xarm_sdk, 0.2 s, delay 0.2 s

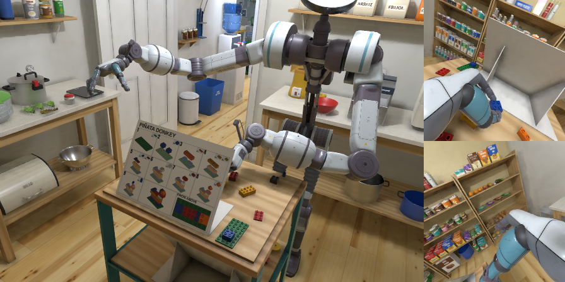R 680 -693 1201, 52 62 -59, 77 -64 0, 119, tips 21 -14 152, 30 130 154, 6 130 155. L 629 -204 941, 47 -67 -57, -82 -58 0, 12, tips 22 -35 153, 23 -81 154, 9 -54 81. Base. Camera 1573 312 1628, -78 -43 -45, -51 86 6
right.set_servo_cartesian([680.1, -692.6, 1201.3, 179.7, -54.1, 50.2])
right.set_gripper_position(850)
right.move_thumb(21.3, -13.6, 151.9)
right.move_index(29.9, 129.6, 153.6)
right.move_middle(5.8, 130.3, 154.5)
left.set_servo_cartesian([628.9, -204.4, 940.5, 179.6, -55.1, -54.3])
left.set_gripper_position(86)
left.move_thumb(21.5, -35.2, 152.6)
left.move_index(23.4, -81.3, 154.2)
left.move_middle(8.7, -53.9, 81.3)
base.move(0.0, 0.0, 0.0)

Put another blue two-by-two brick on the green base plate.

right.set_servo_cartesian([680.0, -692.1, 1201.4, 179.7, -54.0, 50.2])
right.move_thumb(21.2, -13.5, 151.9)
right.move_index(30.0, 129.5, 153.6)
right.move_middle(5.7, 130.2, 154.5)
left.set_servo_cartesian([669.1, -92.5, 949.7, 179.9, -55.3, -29.2])
left.set_gripper_position(0)
left.move_thumb(23.6, -53.1, 147.7)
left.move_index(25.9, -64.1, 149.4)
left.move_middle(8.7, -55.9, 78.9)
base.move(0.0, 0.1, 0.0)
